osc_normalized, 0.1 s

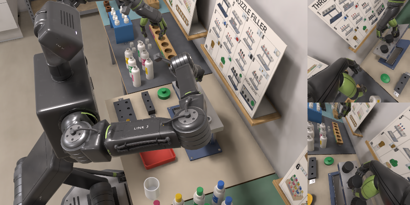R 455 46 237, -5 1 -100, 71 71 -3, 33, tips 15 22 124, 24 70 125, 6 70 125, -10 43 55, -22 42 51. L 393 303 315, 0 0 -100, -94 35 0, 46, tips 16 -16 124, 24 -77 126, 6 -77 125, -10 -40 66, -21 -39 60. Base. Camera 126 -814 1151, 15 66 -74, 96 -27 -5

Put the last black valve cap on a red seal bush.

[0.005, 0.003, -0.023, 0.008, 0.023, -0.001, 0.63, 0.000, 0.000, 0.000, 0.000, 0.000, 0.000, 0.000, 0.000, 0.000, 0.000, 0.000, 0.000, 0.000, 0.000, 0.000, 0.000, 0.000, 0.000, 0.000, 0.000, 0.000, 0.04, 0.000, 0.000, 0.000, 0.000, 0.000, 0.000, 0.000, 0.000, 0.000, 0.000, 0.000, 0.000, 0.000, 0.000, 0.000, 0.000, 0.000, 0.000]
